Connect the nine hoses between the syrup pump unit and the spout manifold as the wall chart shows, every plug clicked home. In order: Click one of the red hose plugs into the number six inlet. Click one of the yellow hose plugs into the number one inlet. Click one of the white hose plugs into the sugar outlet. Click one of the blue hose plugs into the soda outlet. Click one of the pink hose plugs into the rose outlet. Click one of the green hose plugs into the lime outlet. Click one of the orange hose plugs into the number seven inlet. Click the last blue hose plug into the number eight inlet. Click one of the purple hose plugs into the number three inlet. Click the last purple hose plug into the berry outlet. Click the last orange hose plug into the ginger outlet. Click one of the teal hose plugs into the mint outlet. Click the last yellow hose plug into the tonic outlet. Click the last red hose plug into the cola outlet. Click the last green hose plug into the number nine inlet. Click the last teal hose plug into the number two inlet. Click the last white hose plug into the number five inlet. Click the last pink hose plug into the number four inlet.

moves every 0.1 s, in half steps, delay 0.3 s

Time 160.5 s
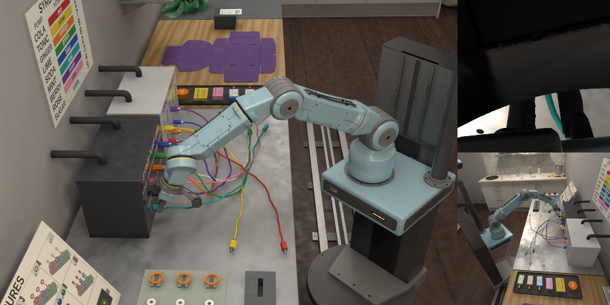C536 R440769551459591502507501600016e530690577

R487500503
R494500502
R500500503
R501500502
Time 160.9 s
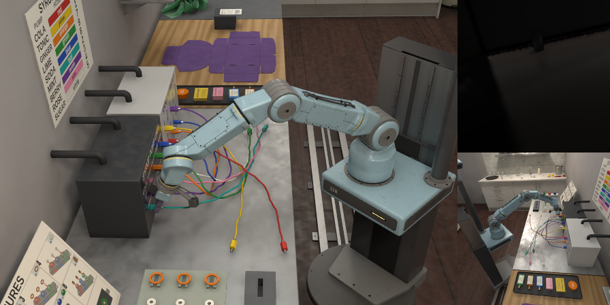C536 R439769551460592502507501600016e529692577

hold
hold
R501500502500500500514
hold
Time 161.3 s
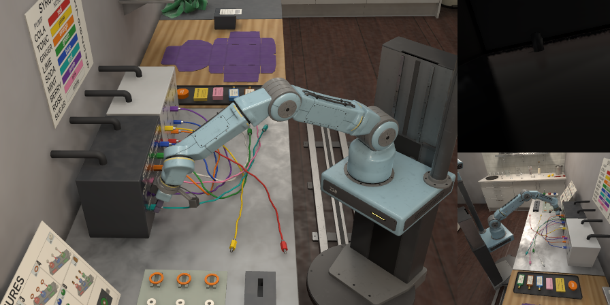C536 R439769551459591502506501600016e530690577

R501500502
hold
R504492499e502494503
R512478496e510482503
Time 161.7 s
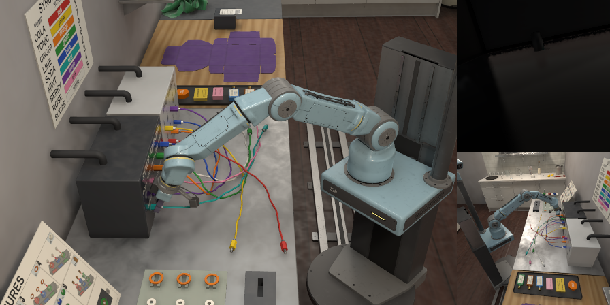C536 R439769551459591501506501600030e530690577

R528466496503496500500e522464506
R548464496501488502500e534444512
R559472498500478500500
R558480496500470500500
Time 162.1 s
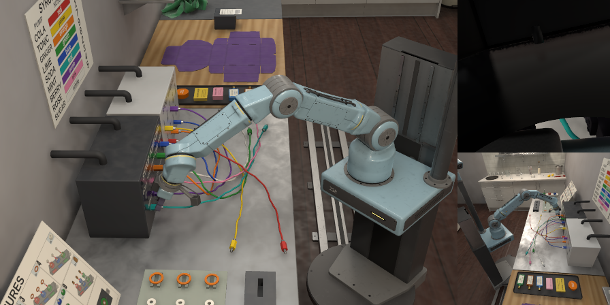C536 R443764550458591502504500600030e532686578

R552490492500466500500
R550494489500464500500
R551496488500462500500
R551500488500462500500
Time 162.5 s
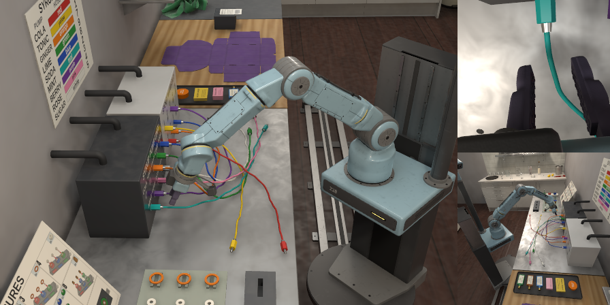C536 R454761549458591493485500599030e540674583

R550504486500464500500
R549506485500464500500
R549506485500464500500
R549506485499464498500
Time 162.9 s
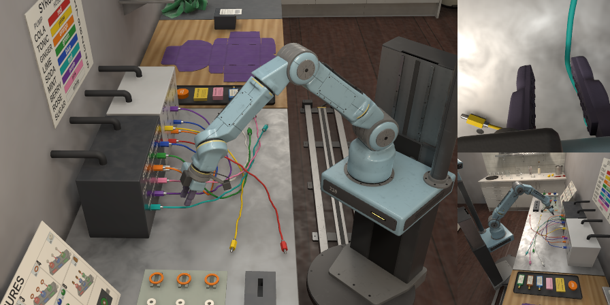C536 R465760546462591482458500591030e543668591

R549506485499464498500
R549506485500464500500
R549506485500464500500
R547506486500464500500
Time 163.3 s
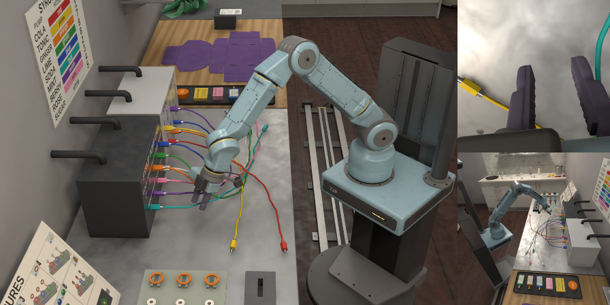C536 R477762543469591471432500574030e543666598

R549506488500464500500
R550508486500464500500
R549510485500464500500
R547512486499464498500
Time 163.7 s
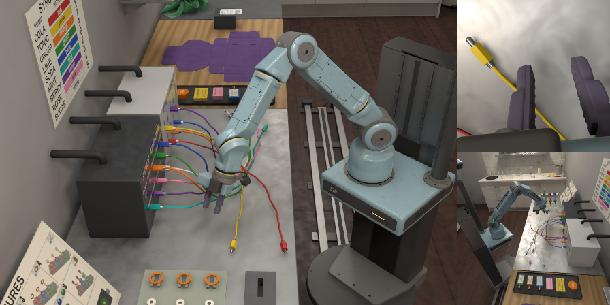C536 R487763540476591465417500555030e543665604

R546514487499466498500
R541518488500468500500
R537524489500474500500
R530530490500486500500
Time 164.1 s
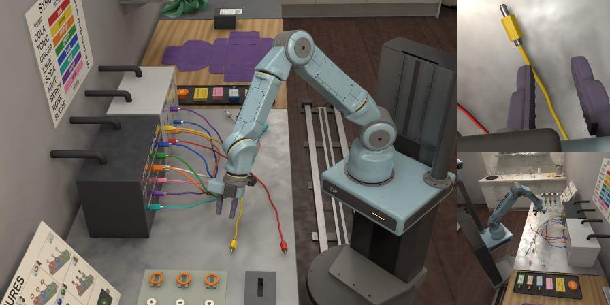C536 R498766537488591459404500529030e540667609

R519528495502494499500
hold
hold
hold
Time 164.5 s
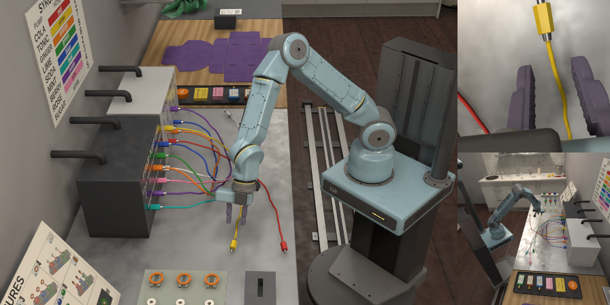C536 R504771535492591459402500519030e538669608

hold
R493510488500500500492
R488522474
R484530467
R487528470
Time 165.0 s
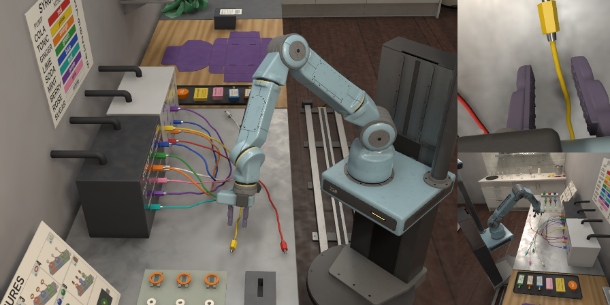C536 R503771535492591459402500519030e537670608

R490526477
R495526484
R497524490
R498518491
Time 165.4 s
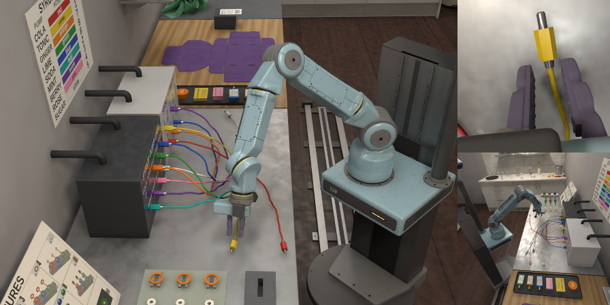C536 R500777528492591459402500519022e533676601

R499510496
hold
hold
R500502500500500500478
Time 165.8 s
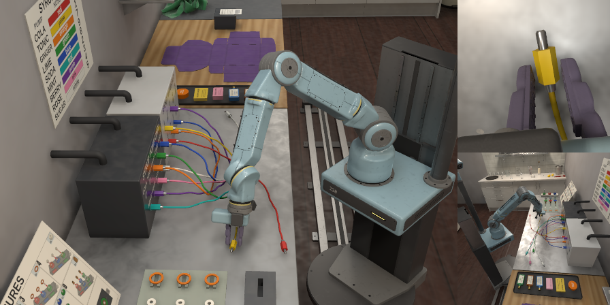C536 R500782526492591459402500519022e531678599

hold
hold
hold
hold
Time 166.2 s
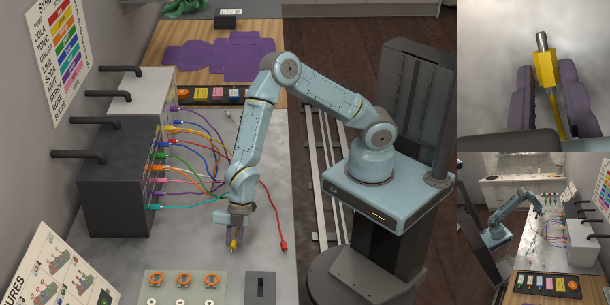C536 R500782526492591459402500519017e531678599

hold
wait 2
R500476500500502500500
R498452501500508500500
R497440502500520500500
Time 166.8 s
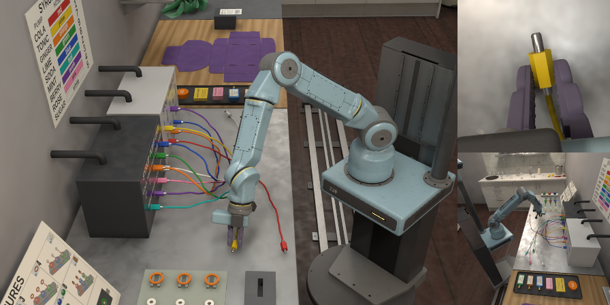C536 R500782526492591459402500519016e531678599

R492442503500530500500
R485446507500536500500
R479448512500538500500
R471452518500538500500
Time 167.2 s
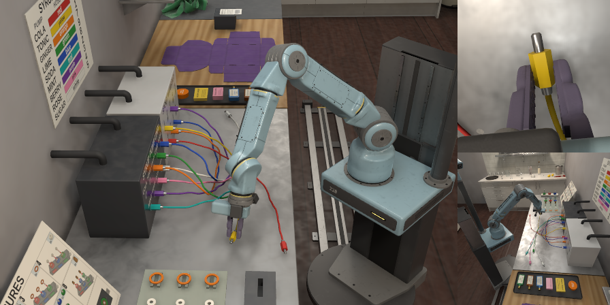C536 R499771527487591460405500532016e539670598

R466458524500538500500
R459468529500538500500
R456476531500538500500
R453478531500538500500
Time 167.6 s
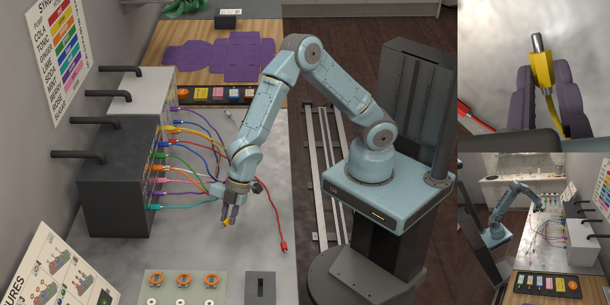C536 R493760530476591465418500558016e547663596

R453480531500538500500
R453482534500538500500
R454484533501538502500
R454482533501538502500
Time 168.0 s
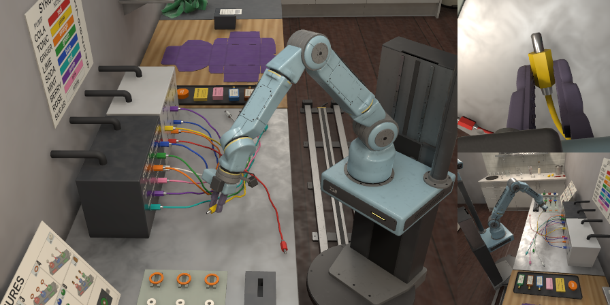C536 R483756537467591473438501578016e551661593

R452482532502538499500
R450484534502538499500
R449488532500538500500
R448490528500538500500
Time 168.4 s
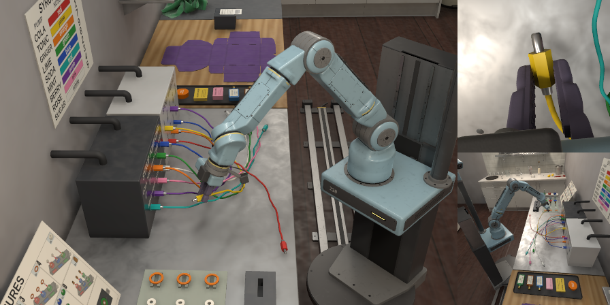C536 R473752545461591484463500593016e552662588

R445494527500538500500e477526480
R443500521501534502500e473532481
R442504517501528502500
R449508509500516500500
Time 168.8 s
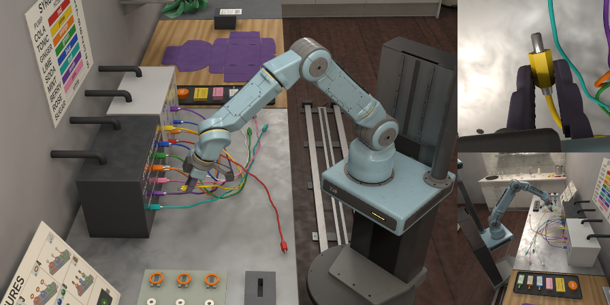C536 R462749551458591496491500600016e548666584

R461510505500506500500
R480506503
hold
R500498500
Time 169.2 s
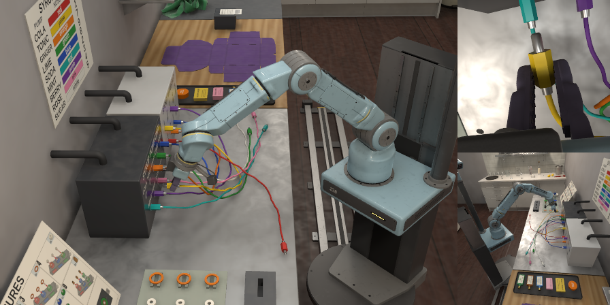C536 R451751554458591502504500600016e542673581

hold
R498500501
R493498511
R483496521500502500500
R477496523
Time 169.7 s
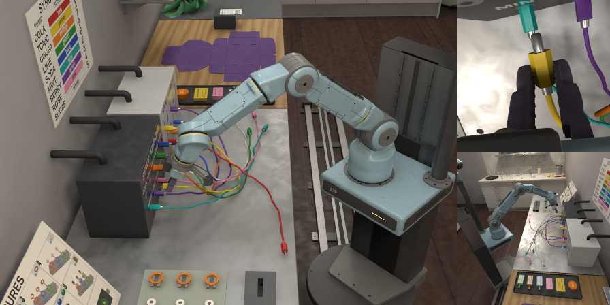C536 R450751554458591502504500600016e541674581

R476496518
R480498513
R481498507500502500500
R481500502
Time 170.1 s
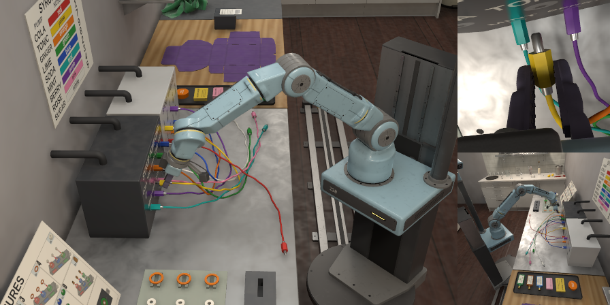C536 R445750558458591502505500600016e539675584

R481502502
R481500502
R480500500
R476500501
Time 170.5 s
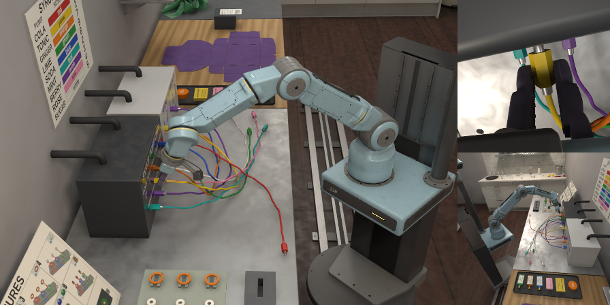C536 R442750559458591503506500600016e536678584

R477500503
R478500502
hold
R494500502
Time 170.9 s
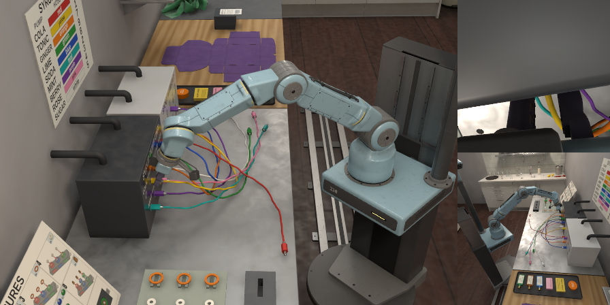C536 R439750559459591503506500600016e533681584

R501500502
hold
R503500500500500500500
hold
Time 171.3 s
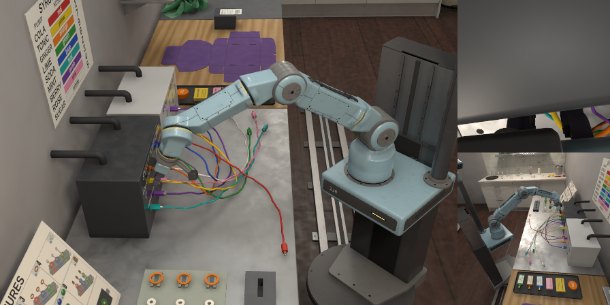C536 R439750559458591503506500600016e534681584

hold
R501500502500500500514
hold
hold
hold
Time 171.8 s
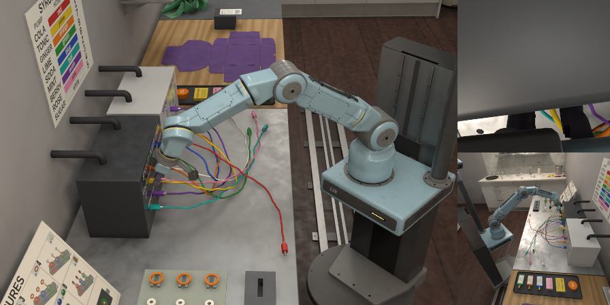C536 R439750559458591502505500600018e534680584

hold
hold
R507492499
R515476496
R534464494500496500500
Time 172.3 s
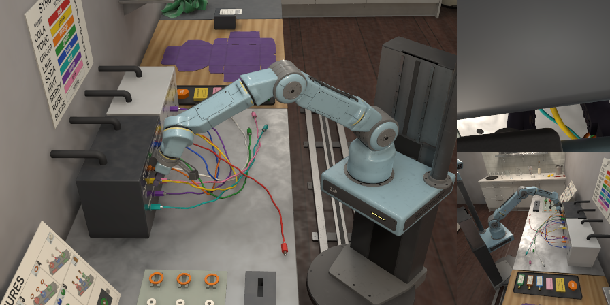C536 R439750559458591502505500600030e534680584

R555464496502488499500
R572474495500478500500
R578486490500468500500
R577500486500464500500
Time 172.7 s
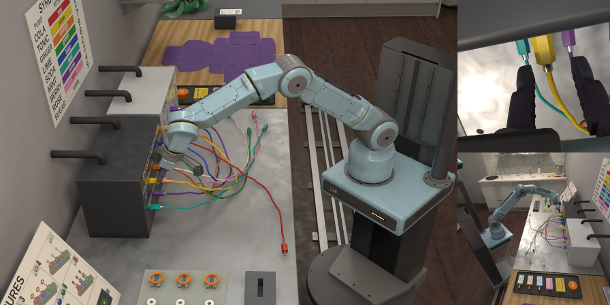C536 R446744558458591501501500600030e540673585

R575510480500464500500
R575516480500462500500
R574518478502462499500
R574520478499462498500
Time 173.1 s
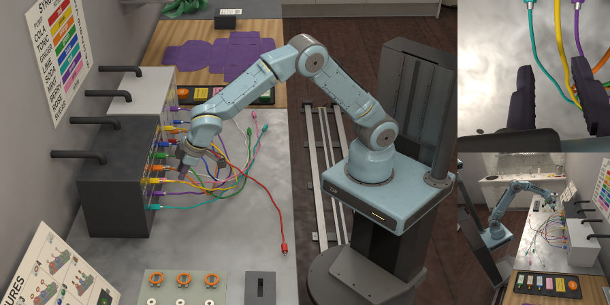C536 R463744555459591490476500597030e550662591

R574522475499462498500
R573520479500464500500
R574522478500464500500
R574522478500462500500
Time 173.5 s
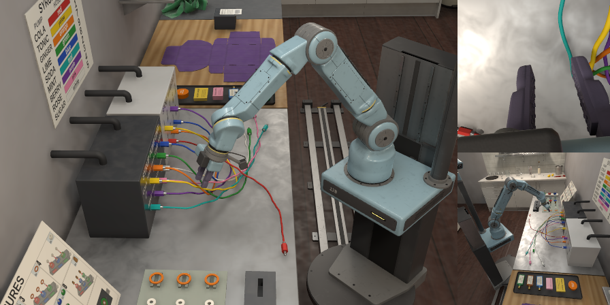C536 R479748550463591479450500587030e556657597

R573522479500462500500
R571520478500464500500
R571520478499462498500
R574522478499462498500
